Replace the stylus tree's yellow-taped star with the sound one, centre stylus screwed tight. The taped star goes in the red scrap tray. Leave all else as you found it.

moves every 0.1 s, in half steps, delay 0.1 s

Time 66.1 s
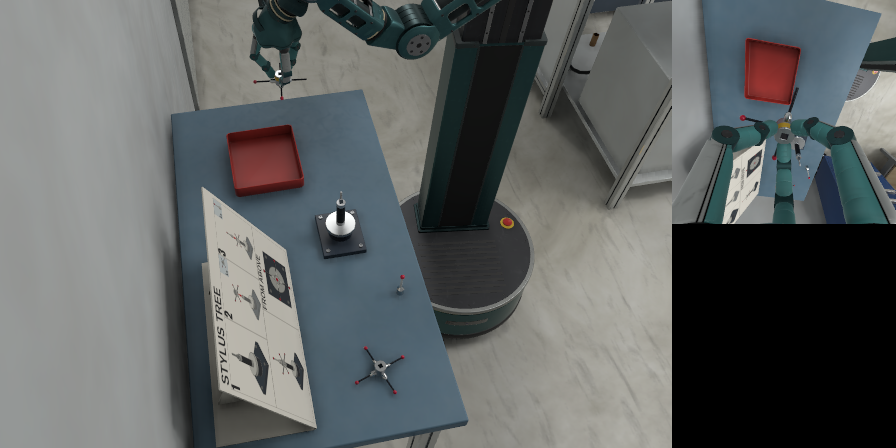C554 R473735520499600500599501484019t500483652i515509652m484509652e542717531

R500536500i489493494m512491493e498536500
R500544500i489493494m512491493e500540500
R500548500i489493494m512491493e502544500
R500548500i489493494m512491493e500544500
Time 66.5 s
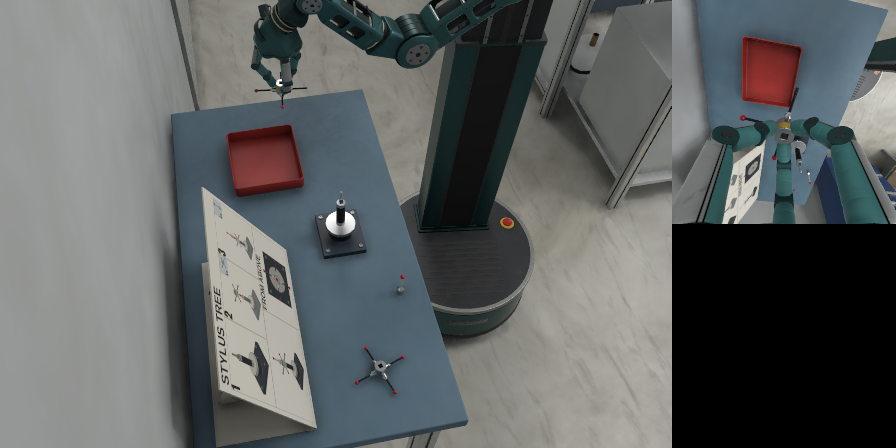C554 R473743520500600500599500484019t500483652i515509652m484509652e543726531

R500544500i489493494m512491493e498542500
R502542500t500510495i488492493m513491492e498542500
R502540500i488492493m513491492e498540500
R502540500i488492493m513491492e498540500
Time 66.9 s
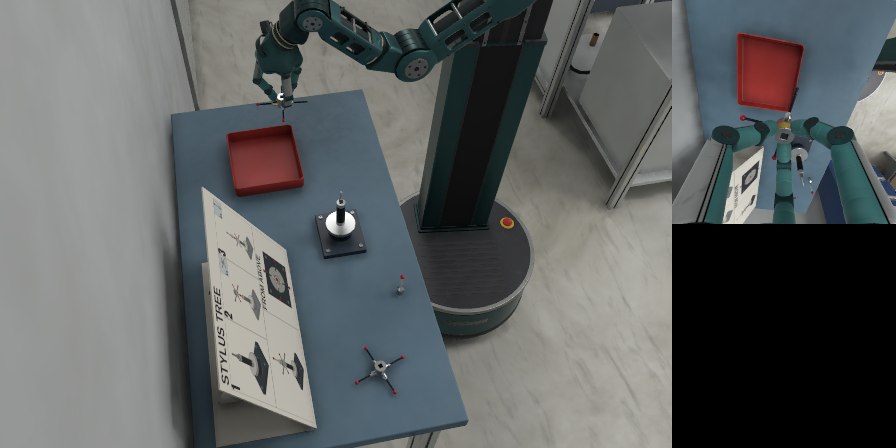C554 R473753520500600500599500484019t500483652i515509651m484509652e543735531

R500540500i488492493m513491493e498540500
R500542500i488492493m512491493e498542500
R500544500i488492493m512491493e498542500
R500542500i488492493m512490493e498540500
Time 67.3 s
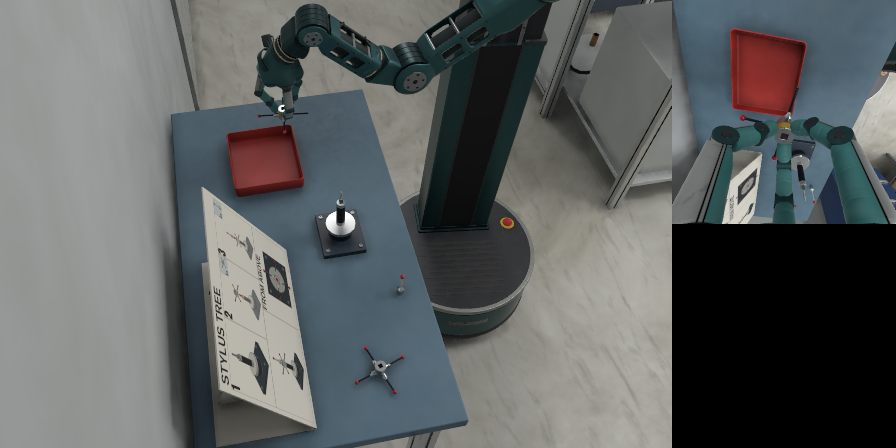C554 R473762520500600500599500484019t500483652i515509651m484509652e543744531

R500542500i488492493m512490493e500540500
R502538502i488492493m512490493e498538500
R502538502i488492493m512490493e498538500
R500538500t500511495i487491493m513490492e498538500
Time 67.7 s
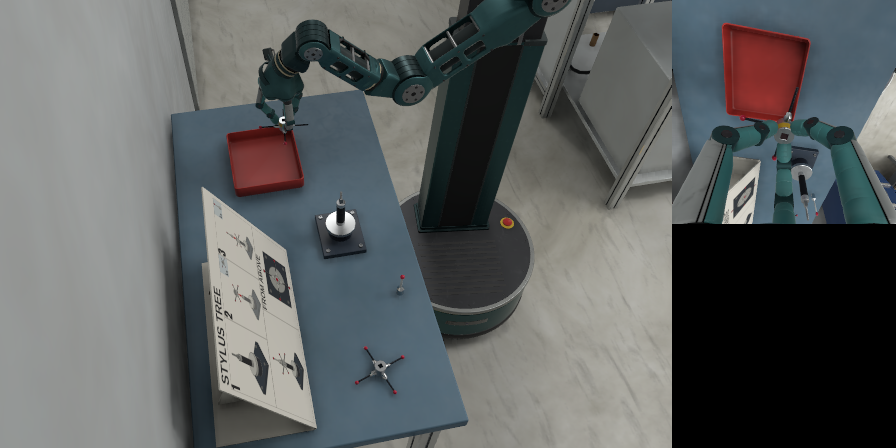C554 R473770520500600500599500484019t500483652i515509651m484509652e543752531

R500538500t500512494i486491492m514489491e498538500
R500538500t500513493i484490490m516488490e498538500
R502538500t500514493i483489490m517488489e498538500
R502538500i483489490m517488489e498538500
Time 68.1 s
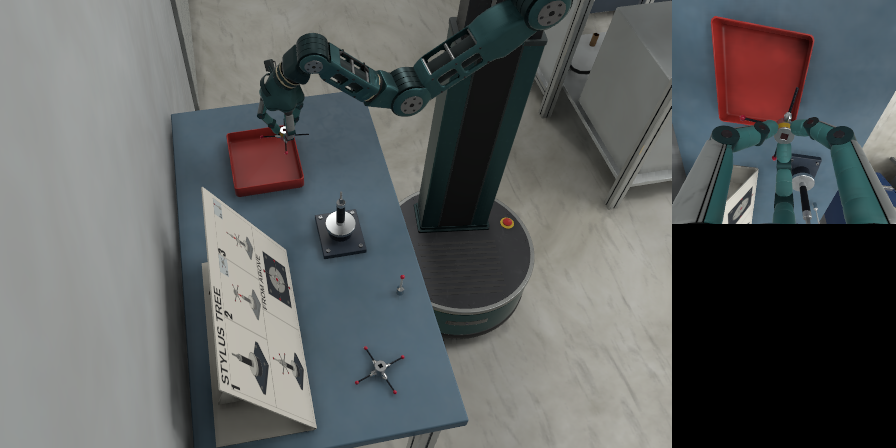C554 R473779520500600500599500484018t500483651i515509651m484509651e543761531

R500536500t500512495i486491492m515489491e498536498
R500528500t500509496i489493494m511491494e494532499
R500518500i489493494m511491494e494522499
Ri489492494m511491493e496510498
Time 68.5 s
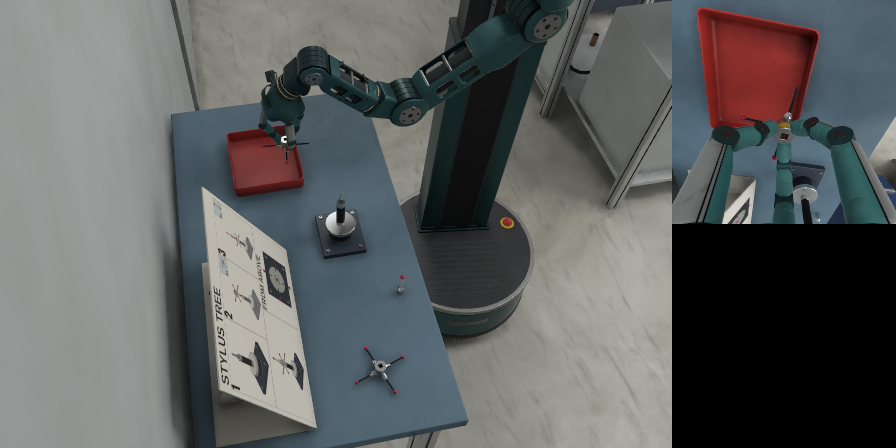C554 R473786520500600500599500484019t500483652i515509651m484509652e542768531

R500500500500500500500i489492494m511490493
Rt500511495i487491493m513489492
Rt500513494i485490492m515488491
Rt500514493i483489490m517487489
R498500500i483489490m517487489
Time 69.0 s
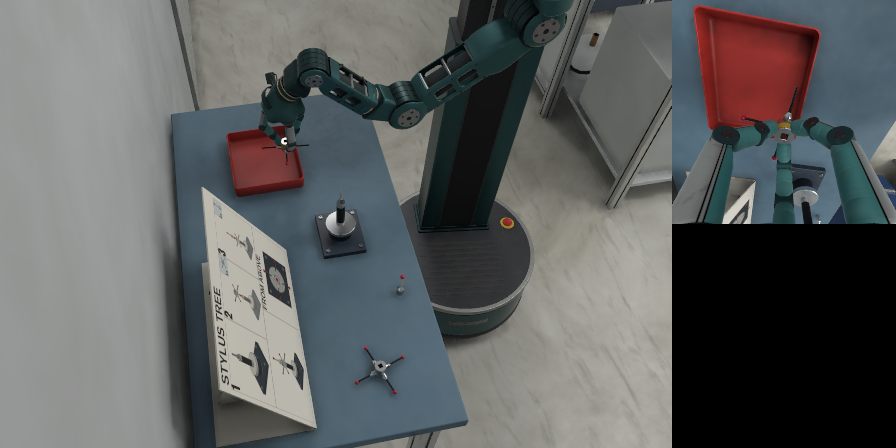C554 R473786520500600500599500484018t500483652i515509651m484509652e542768531

R492502505i483489490m517487489
R481504510500500498500i483489490m517487489
R464510516i483489490m517487489
R454516519500502500500i483489490m517487489
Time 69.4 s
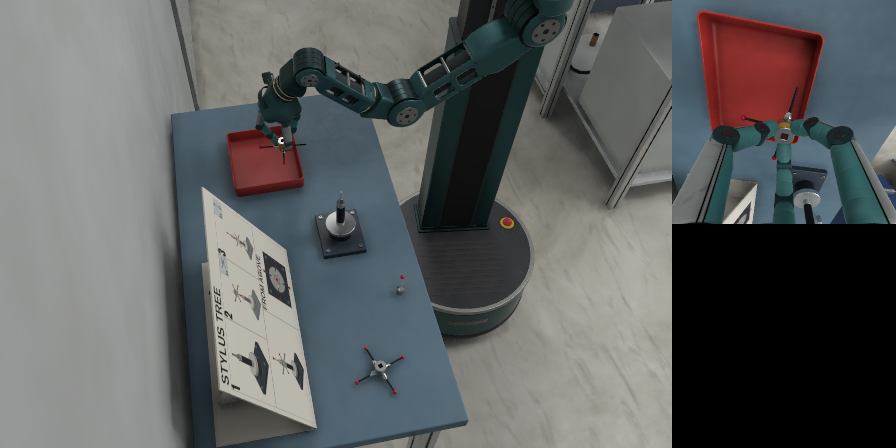C554 R469787522501600500599499484018t500483652i515509651m484509651e540765532

R462526518i483489490m517487489
R475530513i483489490m517487489
R489524505i483489490m517487489
R496516500i483489490m517487489
